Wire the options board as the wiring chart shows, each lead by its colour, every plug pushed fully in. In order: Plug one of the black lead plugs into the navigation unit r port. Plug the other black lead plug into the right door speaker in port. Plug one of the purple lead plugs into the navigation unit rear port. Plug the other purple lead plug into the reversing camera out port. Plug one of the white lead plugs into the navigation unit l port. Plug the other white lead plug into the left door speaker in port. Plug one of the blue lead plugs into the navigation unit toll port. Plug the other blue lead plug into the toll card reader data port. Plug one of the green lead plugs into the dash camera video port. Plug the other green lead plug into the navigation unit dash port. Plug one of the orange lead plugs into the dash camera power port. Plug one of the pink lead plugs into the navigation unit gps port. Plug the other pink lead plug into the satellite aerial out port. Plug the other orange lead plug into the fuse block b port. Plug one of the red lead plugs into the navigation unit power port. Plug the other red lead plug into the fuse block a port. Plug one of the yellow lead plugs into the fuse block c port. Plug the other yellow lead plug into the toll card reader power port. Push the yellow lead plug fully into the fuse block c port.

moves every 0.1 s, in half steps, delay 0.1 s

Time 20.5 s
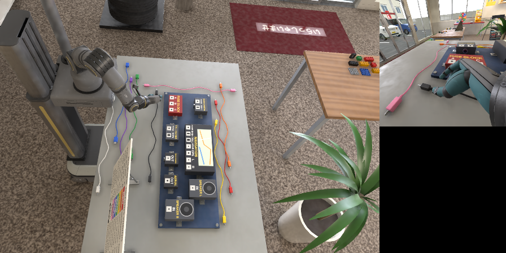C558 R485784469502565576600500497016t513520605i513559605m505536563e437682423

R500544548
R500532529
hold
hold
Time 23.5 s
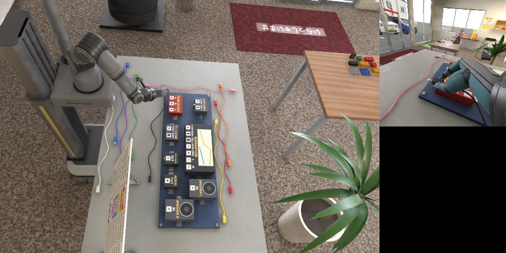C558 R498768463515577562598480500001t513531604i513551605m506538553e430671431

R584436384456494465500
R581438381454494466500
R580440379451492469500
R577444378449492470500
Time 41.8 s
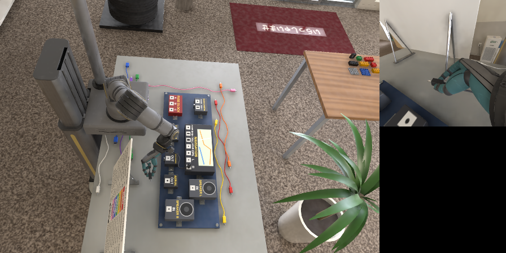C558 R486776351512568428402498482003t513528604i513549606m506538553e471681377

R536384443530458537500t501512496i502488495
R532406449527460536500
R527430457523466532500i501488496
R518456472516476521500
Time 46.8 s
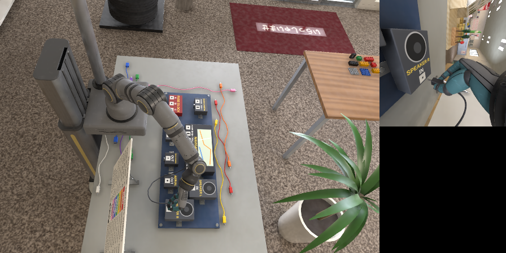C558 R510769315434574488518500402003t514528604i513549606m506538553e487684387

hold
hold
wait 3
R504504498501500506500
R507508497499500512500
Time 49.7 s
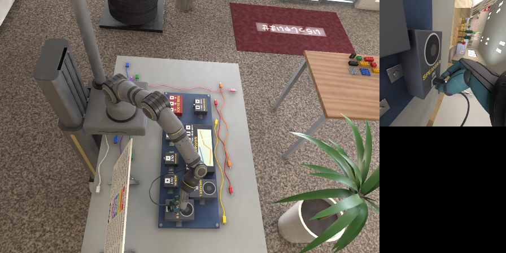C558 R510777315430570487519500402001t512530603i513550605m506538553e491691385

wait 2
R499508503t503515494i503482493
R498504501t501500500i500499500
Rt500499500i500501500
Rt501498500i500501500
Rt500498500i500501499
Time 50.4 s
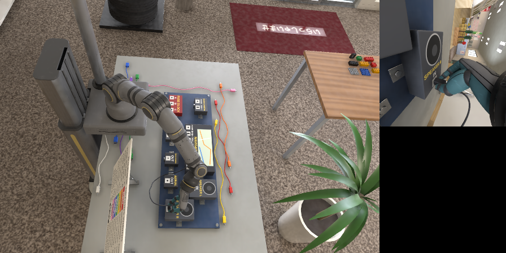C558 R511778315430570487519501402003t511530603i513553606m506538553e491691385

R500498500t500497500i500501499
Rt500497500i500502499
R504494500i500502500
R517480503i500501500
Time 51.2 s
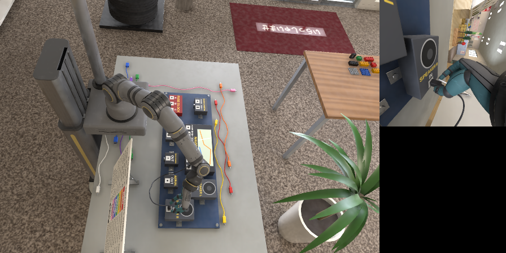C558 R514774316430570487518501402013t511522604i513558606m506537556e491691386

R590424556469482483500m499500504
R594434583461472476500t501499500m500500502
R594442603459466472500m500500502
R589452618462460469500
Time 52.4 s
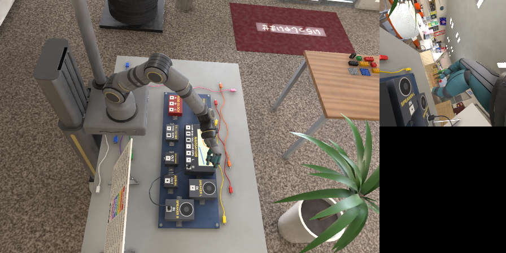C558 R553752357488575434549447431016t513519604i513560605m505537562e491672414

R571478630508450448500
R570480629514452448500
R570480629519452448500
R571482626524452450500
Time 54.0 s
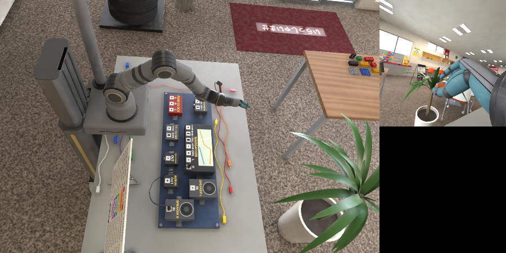C558 R596741430585552508545435439016t513519604i513560605m505537562e497676422

hold
hold
hold
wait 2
R500500496
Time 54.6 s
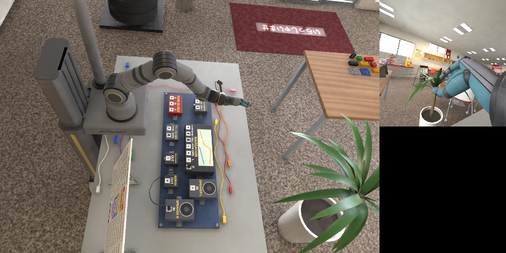C558 R597741431586550511546435439016t513519604i513560605m505537562e497677422

hold
hold
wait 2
B497499502
B489498509
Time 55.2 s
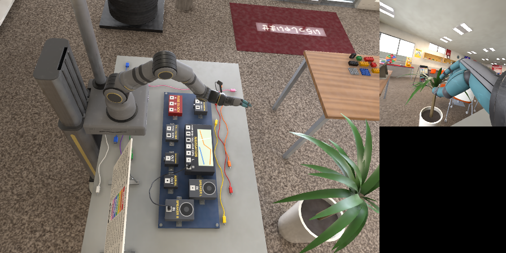C558 R597741431586550511546435439016t513519604i513560605m505537562e497677422

B477496519
B464494530
R495494498499500498500 B452492539
B443490546
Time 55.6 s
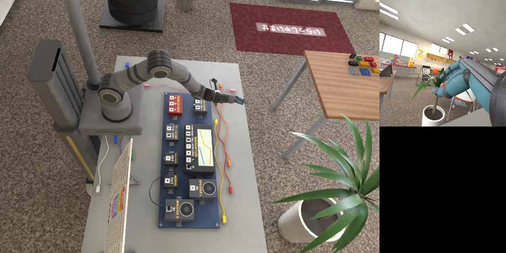C558 R589742437585551515549435441016t513519604i513560605m505537562e489676423

B437488551
B433487555
R499500498 B432487556
B433487555
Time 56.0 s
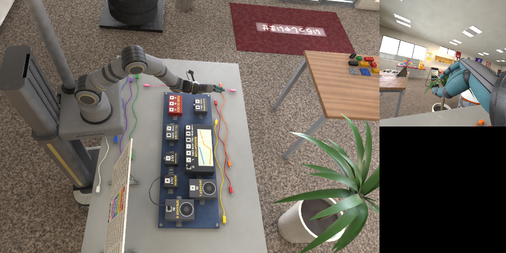C558 R565741451583550525555435448016t513519604i513560605m505537562e465677425

B437488552
B444489547
B453491539
B463494530
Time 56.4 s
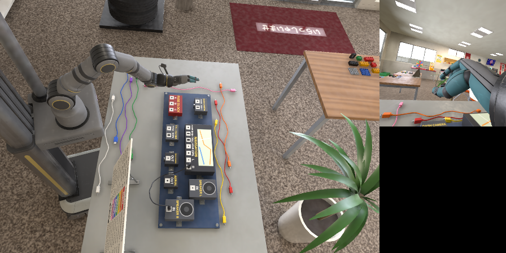C558 R530741465578550538563435458016t513519604i513560605m505537562e439677424

B475496520
B488498510
hold
hold
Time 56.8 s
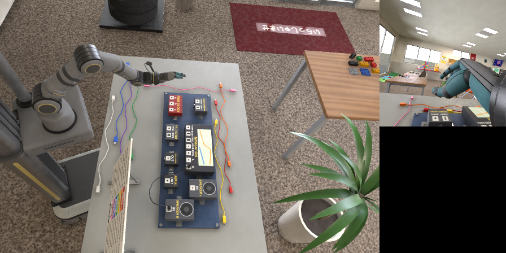C558 R516741469575550543565435462016t513519604i513560605m505537562e428677422

hold
hold
hold
hold
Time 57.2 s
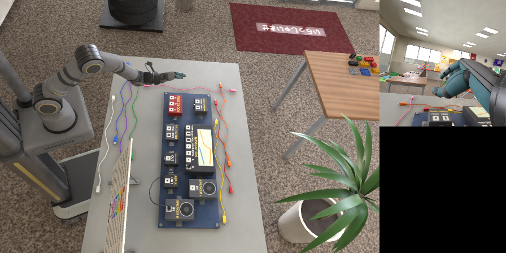C558 R517741469575550543565435462016t513519604i513560605m505537562e428677422

R472512506508490508500
R442526513515480515500
R408544519524472524500
R386554524529466531500
R372560528530464537500
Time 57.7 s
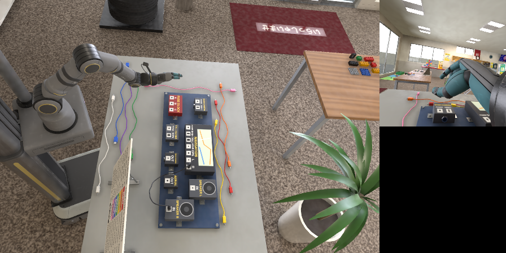C558 R511744470569551551571441463016t513519604i513560605m505537562e427675421

R369562530529464540500
R365564531525466541500
R365564531521466543500
R364564534517468543500
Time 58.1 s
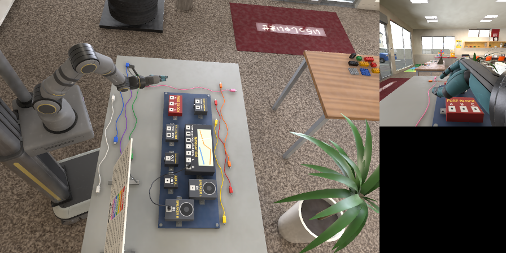C558 R491753476548553569587461470016t513519604i513560605m505537562e425672418

R364564534512468541500
R366564533508470538500
R366564533503470536500
R369564534499470533500
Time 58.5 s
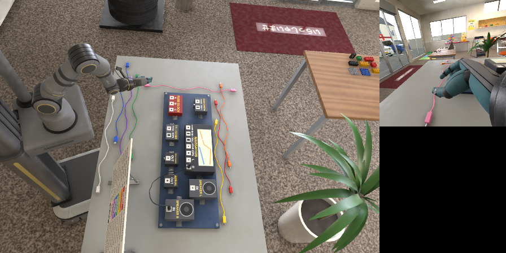C558 R470763481525555580597482482016t513519604i513560605m505537562e425672418

R375566534498470529500
R404570525496476521500
R439570516
R470554507
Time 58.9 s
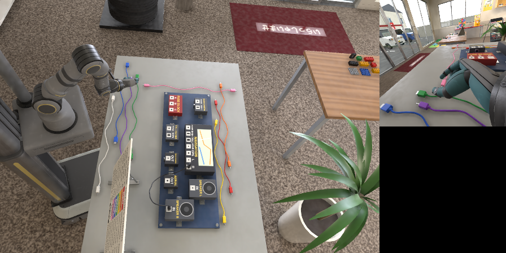C558 R451773486504558581600497497016t513519604i513560605m505537562e428676421

R488534503499496503500
hold
hold
hold
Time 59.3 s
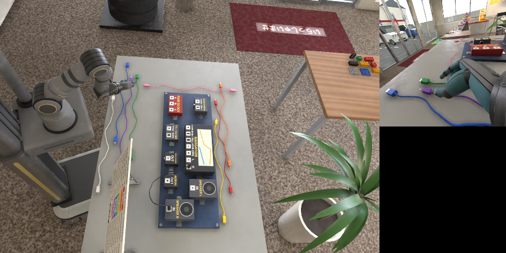C558 R447780487500558581600500500016t513519604i513560605m505537562e432682423

hold
hold
R500514520
R500530539498500501500
R499546557498498501500
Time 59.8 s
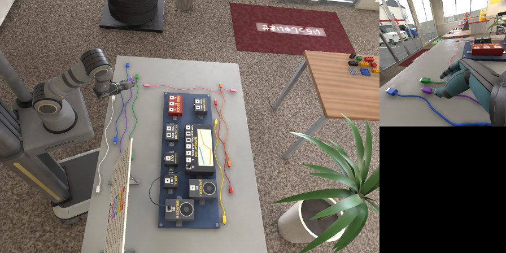C558 R447780488500559581600500501016t513519604i513560605m505537562e432682423

R499554562
R499554553
R499548538
R499534522
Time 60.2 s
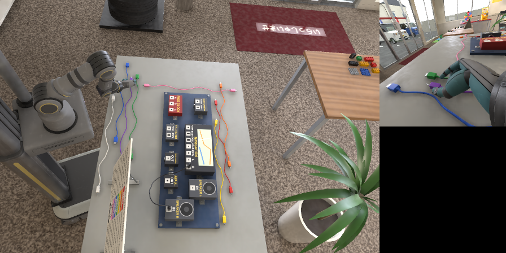C558 R446789497499559581600500501016t513519604i513560605m505537562e435690430

hold
hold
Rt499503500i500497500
Rt499504500i500495500
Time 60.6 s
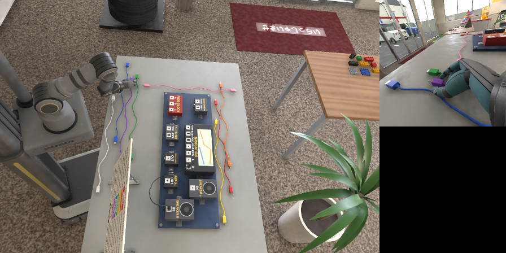C558 R446792499499559581600500501016t514520604i513560605m505537562e436695432

Rt499504500i500495500
Rt499505500i500495500
Ri500495500
Rt498505500i500495500
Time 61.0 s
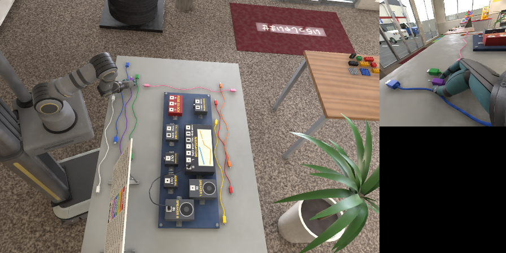C558 R446792499499559581600500502010t515523605i513554605m505537562e436695432

Rt498506500i501494500
Rt498506500i501494500
Rt498508499i501494500
Rt498510498i501493498
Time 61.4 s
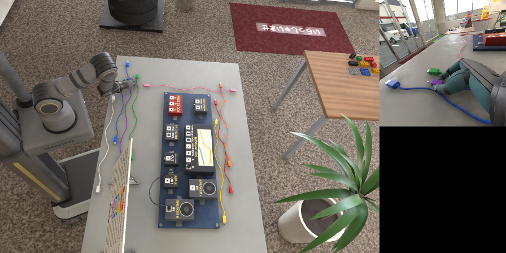C558 R446792499499559581600500502006t515525606i513549606m505537562e436695432

Rt499521493i503482493m500500498
Rt501530487i505473486m500500497
Rt501532486i505472485
Rm500500497
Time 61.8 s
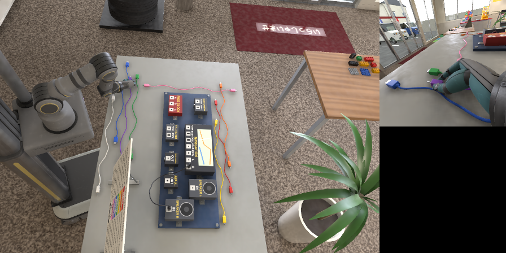C558 R446792499499559581600500502003t515527605i514547606m505537560e436695432

hold
Rt501531486m500500497
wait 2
R504476498m500500498
R504450498497500499500
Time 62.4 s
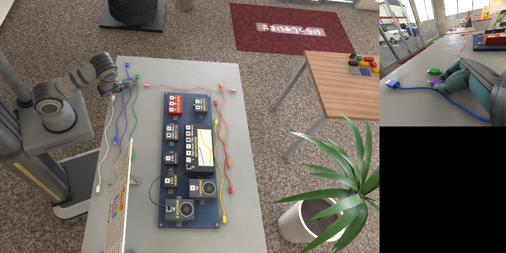C558 R446792499499559581600500502003t515527605i514547606m505537556e436695432

R508422492492500492500
R512408484485502485500m500501498
R521416469473502473500
R530432458461504462500
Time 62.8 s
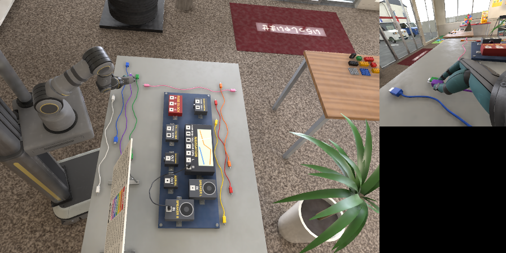C558 R447782498501563578600496501003t513527605i514547606m505538554e432686430

R535448452453504457500
R542458446447506455500
R545464443443506455500
R548466440440508459500
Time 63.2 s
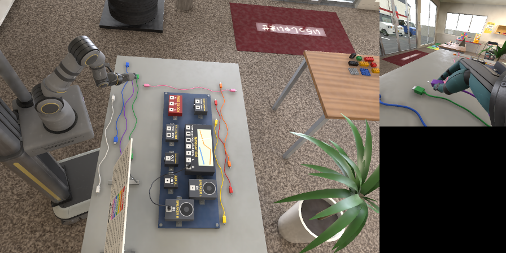C558 R453774491518577561597476503003t513527605i514547606m505538553e423674430

R549468439437508462500
R552468435435510467500
R555470432433512473500
R560470428431514478500
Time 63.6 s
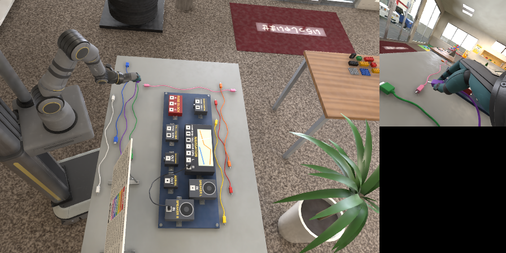C558 R461770481536587533591459509003t513527605i514547606m505538553e415669430

R564470423430518485500
R569470419430520490500
R575470412429522498500
R581470405432524504500
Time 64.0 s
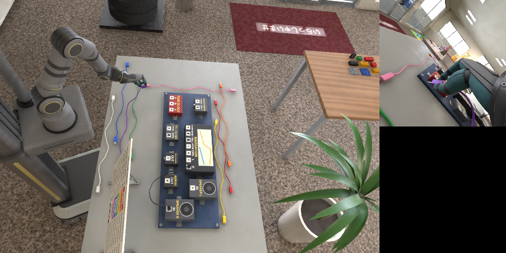C558 R469766470544590503588456516003t513527605i514547606m505538553e411666429

R587470400436528513500e511500484
R593472393441528520500
R596474390448530525500
R596478385454528529500
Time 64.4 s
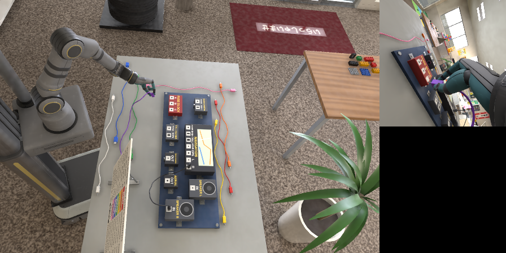C558 R483761452537585463593467517003t513527605i514547606m505538553e411665427

R598480385463528530500
R599484382470526531500
R600486381478524529500
R600488379484522527500
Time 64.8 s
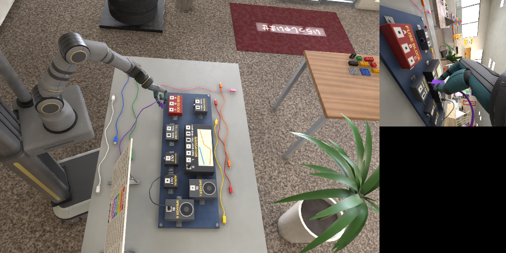C558 R495758437519581445598483509003t513527605i514547606m505538553e416668425

R599492377491520524500
R597494378494520520500
R597498378498518514500
R597500378500518509500
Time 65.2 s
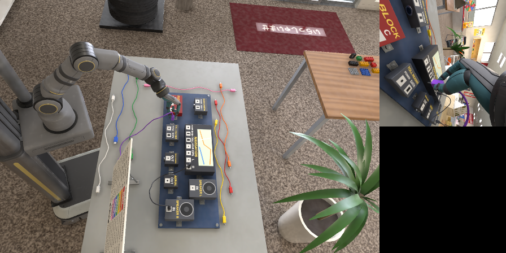C558 R511757416500578438600498497003t513527605i514547606m505538553e425673420

R595504379502516504500
R592510381503516501500
R575528399502514499500
R557546422501510497500
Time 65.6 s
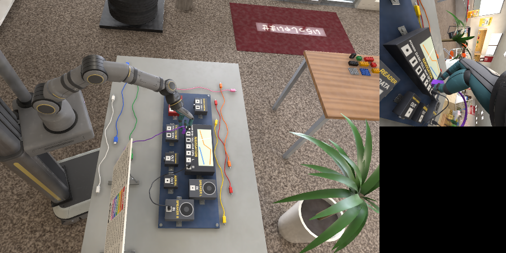C558 R525758398491578439599501487003t513527605i514547606m505538553e434681414

R534560454
R518562477
R508548492
hold
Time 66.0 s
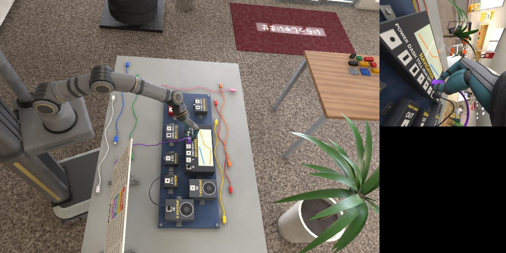C558 R530766391490579439599500484003t513527605i514547606m505538553e440690411

hold
hold
R500500500
hold
hold
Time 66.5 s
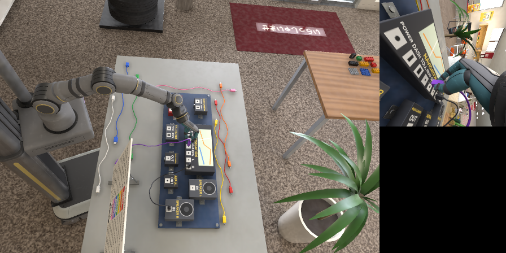C558 R531768391490579439599500484003t513527605i514547606m505538553e441692411

Rt505531486
hold
R498498501
hold
hold
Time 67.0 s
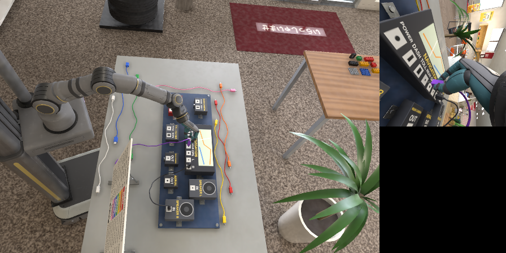C558 R530768391490579439599500484003t513527605i514547606m505538553e441692411

hold
hold
R501502502499500494500
R502506504499500487500
R502508504
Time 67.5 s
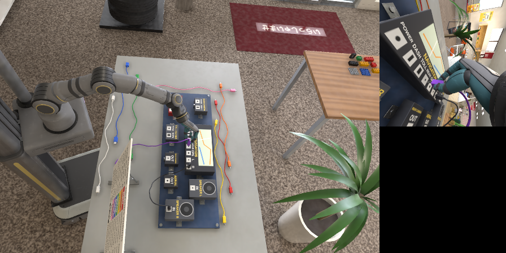C558 R530768391491579439599499484003t513527605i514547606m505538553e441692411

R501508502500500491500
R500508500
R500508500
R500508500
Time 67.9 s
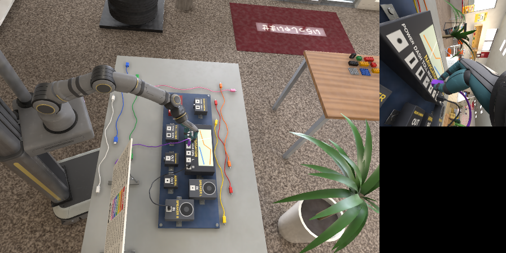C558 R531770391495579439599494484003t513527605i514547606m505538553e440692412

R500508500
R500506500
hold
hold
